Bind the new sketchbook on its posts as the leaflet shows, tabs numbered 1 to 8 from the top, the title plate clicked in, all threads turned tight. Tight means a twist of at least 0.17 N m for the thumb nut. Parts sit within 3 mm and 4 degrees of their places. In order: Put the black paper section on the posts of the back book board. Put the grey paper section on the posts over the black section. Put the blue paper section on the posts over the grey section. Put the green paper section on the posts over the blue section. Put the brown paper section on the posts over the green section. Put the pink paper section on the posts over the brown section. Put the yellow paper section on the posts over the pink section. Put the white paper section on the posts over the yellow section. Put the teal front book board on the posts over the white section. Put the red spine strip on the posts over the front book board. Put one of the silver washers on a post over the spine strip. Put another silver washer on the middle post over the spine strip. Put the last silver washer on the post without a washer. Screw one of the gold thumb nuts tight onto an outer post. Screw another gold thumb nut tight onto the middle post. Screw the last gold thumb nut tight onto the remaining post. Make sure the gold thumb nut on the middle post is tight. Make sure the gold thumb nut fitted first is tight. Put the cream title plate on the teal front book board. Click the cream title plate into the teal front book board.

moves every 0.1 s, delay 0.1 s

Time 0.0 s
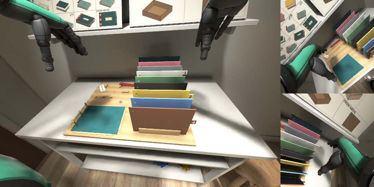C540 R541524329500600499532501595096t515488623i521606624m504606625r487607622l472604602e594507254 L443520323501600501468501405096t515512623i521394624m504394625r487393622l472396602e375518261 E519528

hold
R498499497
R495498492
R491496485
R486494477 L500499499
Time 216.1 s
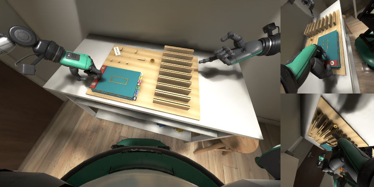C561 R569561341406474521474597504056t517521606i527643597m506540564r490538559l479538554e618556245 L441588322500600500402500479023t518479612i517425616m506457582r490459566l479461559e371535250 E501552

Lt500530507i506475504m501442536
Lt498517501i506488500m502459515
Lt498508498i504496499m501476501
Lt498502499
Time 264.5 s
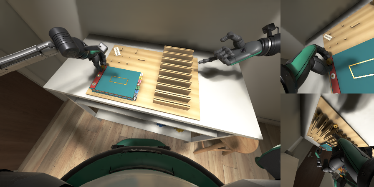C561 R569561341406474521474597504056t517521606i527643597m506540564r490538559l479538554e618556245 L446593346501600500514500401028t515475624i523431626m506431625r490459566l479461559e381546268 E501552

L501500500501455501500
L501500500500467501500
L500501500499482501500
L500500499
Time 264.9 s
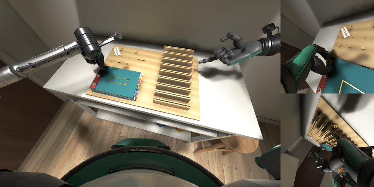C561 R569561341406474521474597504056t517521606i527643597m506540564r490538559l479538554e618556245 L446593346500600501559501420028t515475624i523431626m506431625r490460566l479461559e390551277 E501552

hold
L500500499500500500500
hold
hold
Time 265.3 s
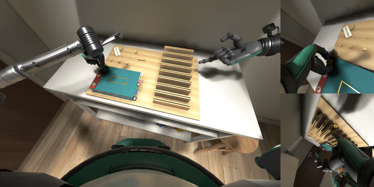C561 R569561341406474521474597504056t517521606i527643597m506540564r490538559l479538554e618556245 L446593346500600501560501420028t515475624i523431626m506431625r490460566l479461559e390552278 E501552

Lt500496500i500504500m500503500
Lt500495500i500506500m500505500
Lt500495500i500506500m500505500
Lt500498500i500506500m500505500
Lt500501500i500502500m500505500
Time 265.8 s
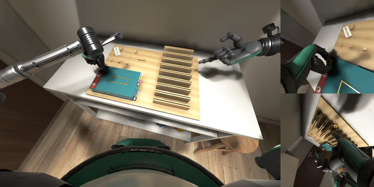C561 R569561341406474521474597504056t517521606i527643597m506540564r490538559l479538554e618556245 L446593346500600501560501420020t515471625i524437626m506437626r490460566l479461559e390552278 E501552

Lt500498500i500503499m500501500
Lt501492498i500505498m500502498
Lt501487497i499507498m500503498r500500497l500500498
L500499500500502500500t501485496i499508498m500505498
L500499500500512500500r500500497l501500497
L500500500500524500500t502491497i499506498m500504498r500500497
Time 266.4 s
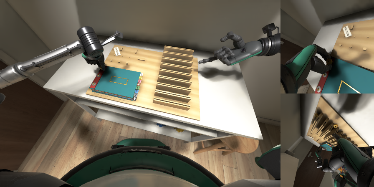C561 R569561341406474521474597504056t517521606i527643597m506540564r490538559l479538554e618556245 L446593346500600501558501418017t514470625i524438626m507438625r491460563l479461557e389551276 E501552

L500500500499536500500m500503499l501499498
L501500500499544499500r500500497l500500498
L501500500500548499500t501489497l500500498
L501500499500549499500t501488497i499507498m499504499r499500497l500500498e482482478
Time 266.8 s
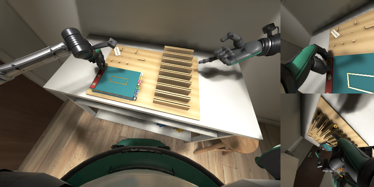C561 R569561341406474520474597504056t517521606i527643597m506540564r490538559l479538554e618556245 L446593346500600500507500400017t515470624i524438626m507438625r491460560l479461554e380546266 E501552

L501500499500548499500t501487497i499508498m499504498l500499498
L501501500500547499500m500505498r500499498
L501501500500547499500l500499499
L501500500500547500500t502487496r500499499l500499499
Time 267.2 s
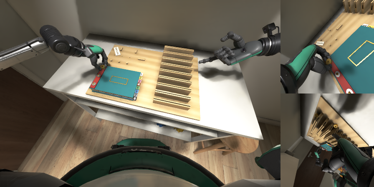C561 R569561341406474521474597504056t517521606i527643597m506540564r490538559l479538554e618556245 L446593346501600500442500419017t515470624i524438626m506439625r490459558l479460552e378542263 E501552

L501500500500548500500r499499499
L501500499500549499500
L501500499499549499500
L501500500500549500500r500499499l500499499
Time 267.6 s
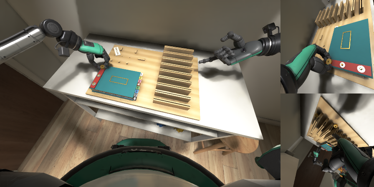C561 R569561341406474521474597504056t517521606i527643597m506540564r490538559l479538554e618556245 L446593346500600500406500466017t515470624i524438626m506439625r490459557l478459551e381544269 E501552

L501500500500549500500
L501500500500548500500e533499535
L500500500500542500500
L500499500500534501500
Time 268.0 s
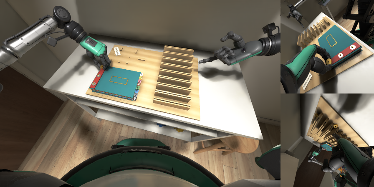C561 R569561341406474521474597504056t517521606i527643597m506540564r490538559l479538554e618556245 L447593346501600499409501542017t515470624i524438626m507439625r490458556l478458550e397546286 E501552

L500499499500521501500
hold
hold
L500500500500498501500t501489497i498507498m500503499r500499500
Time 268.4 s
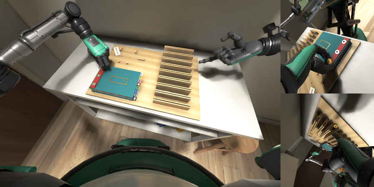C561 R569561341406474521474597503056t517521606i527643597m506540564r490538559l479538554e618556244 L447593346501600499423501564017t516470624i524438626m507439625r490458556l478458550e401546289 E501552

L500500500500495501500t500496499i499503499m500501499
L500499499500486500500t500501500i500499500m500499500r500501500
L499499499501476500500t500501500m500499500r500501500
L500499499501462500500t501501500i500498500m500498500
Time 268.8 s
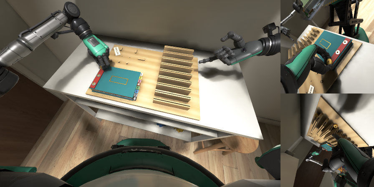C561 R569561341406474521474597504056t517521606i527643597m506540564r490538559l479538554e618556245 L447593346500600499417501556019t515472624i524438626m507438625r490457556l478458550e399546287 E501552

L500498499500450500500t501501500i500497500m500498500e464497465
L500498499500445500500t501503500i500496500m500496500
L500499499501444500500t500503500
L500500499501446500500t500501500i500496500m500497500r500501504l501502502
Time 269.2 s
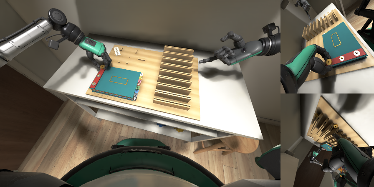C561 R569561341406474520474597504056t517521606i527643597m506540564r490538559l479538554e618556245 L447592346500600499401499484025t516475624i524434626m507435625r490458556l478458550e383545271 E501552

L500499499501449499500i500498500m500498500l501502505
L501499500501452499500t499499500r500501507l500501504
L501500499501453500500l500501502
L501500499500452500500r500500504l500501504
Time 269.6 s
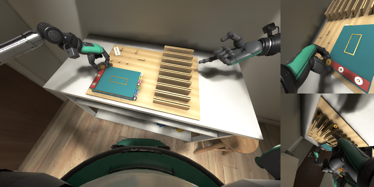C561 R569561341406474520474597504056t517521606i527643597m506540564r490538559l479538554e618556245 L447592346500600500437500422028t515475624i524431626m507432625r490460562l478460555e377542263 E501552

L500499500501449500500r500500502
L500499501501446500500r500500502l501500504
L500500501501445500500
L500500501500447501500e526517532
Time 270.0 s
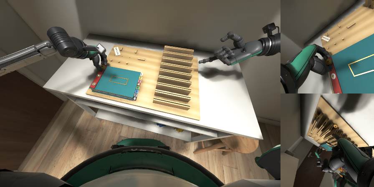C561 R569561341406474520474597504056t517521606i527643597m506540564r490538559l479538554e618556245 L447592346501600500506500400028t515475624i524431626m507432625r490460565l479461559e382547269 E501552

L499501501500456501500
L500500500500468501500
L500501499499483501500
L500500499499494501500
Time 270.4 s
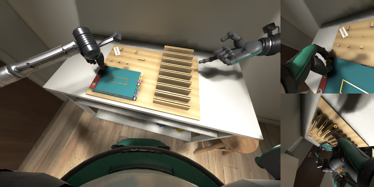C561 R569561341406474521474597503056t517521606i527643597m506540564r490538559l479538554e618556245 L447593346501600501558501419028t515475624i524431626m507432625r490460566l479461560e390552277 E501552

L499500500
hold
Lt500496500i500506499m500503500
Lt500495500i500507499m500504500
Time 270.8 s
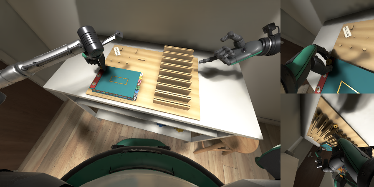C561 R569561341406474521474597504056t517521606i527643597m506540564r490538559l479538554e618556245 L447593346500600501560501420026t515474624i524433626m507433625r490460566l479461560e391552278 E501552

Lt500495500i500506500m500504501
Lt500495500i499505500m500504500
Lt500499500i499500500m500501500
Lt501494498i499502499m499502498r500500499l500500499
Lt501489497i499504498m499504498r500500497l500500497
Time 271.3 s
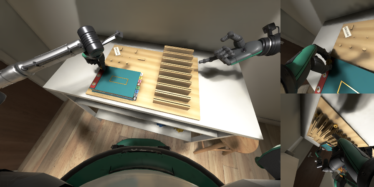C561 R569561341406474521474597504056t517521606i527643597m506540564r490538559l479538554e618556245 L447593346500600501560500420019t515470625i524437626m506436625r490460566l479461559e391552278 E501552

Lt501487496i499506498m500506498
L500499500500503500500r500500497l501500497
L500499499500513500500i499507498m500506498r500500497
L499500499500525500500l501500498
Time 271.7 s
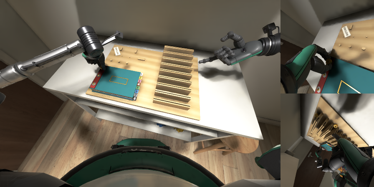C561 R569561341406474521474597504056t517521606i527643597m506540564r490538559l479538554e618556245 L447593346500600501554500416017t515469624i524438625m506436625r490460562l479461556e389551276 E501552

L499500499500537500500r500500497l500500498
L500500499500545499500
L500500498500549499500t499488497r500499497l500500498
L499500498500549499500e482482477
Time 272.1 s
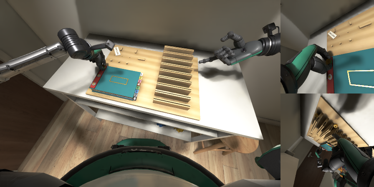C561 R569561341406474520474597504056t517521606i527643597m506540564r490538559l479538554e618556245 L447593346500600500496500400016t516468624i524438625m506436625r490460559l479461553e380546266 E501552

L499501498499548499500
L499501499499547499500t498490497r499499498l500499499
L499500499500547499500
L499500499500547499500
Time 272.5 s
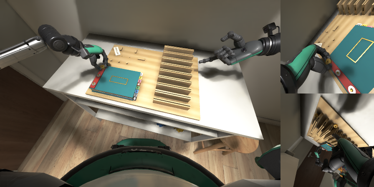C561 R569560341406474521474597504056t517521606i527643597m506540564r490538559l479538554e618556245 L446593346500600500440500420016t516468624i524438625m506436625r490459557l479460552e377542262 E501552

L499501499500548499500m500507497r500498499l500499499
L498500499499549499500
L498500500499549500500
L498500500500549500500
